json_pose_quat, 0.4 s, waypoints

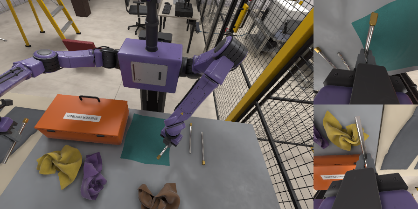R 568 -500 1068, 1 -1 -100, 21 -98 1, 11. L 433 159 932, 0 0 -100, -50 -86 0, 11. Base. Camera 754 105 1657, -62 -5 -78, -13 99 4
{"right": {"position": [0.568, -0.500, 1.068], "rotation": [0.006, 0.994, 0.104, 0.005], "gripper": 0.011}, "left": {"position": [0.433, 0.159, 0.932], "rotation": [0.003, 0.965, -0.261, 0.000], "gripper": 0.011}, "base": [0.000, 0.000, 0.000]}

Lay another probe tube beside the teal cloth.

{"right": {"position": [0.489, -0.387, 1.097], "rotation": [-0.001, 0.933, 0.360, 0.001], "gripper": 0.000}, "left": {"position": [0.446, 0.119, 0.940], "rotation": [0.003, 0.884, -0.467, -0.001], "gripper": 0.000}}
